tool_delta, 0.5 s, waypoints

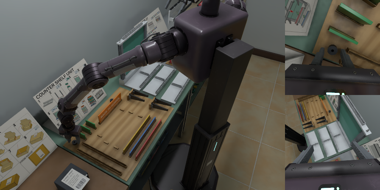R 201 668 1527, -48 77 -43, -67 0 75, 110. L -393 1107 786, 0 100 0, 99 0 -16, 45. Base. Camera 1137, 0 69 72, 100 0 0

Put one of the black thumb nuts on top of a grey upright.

R500500500500500500500 L500499517500500500500 B500500500
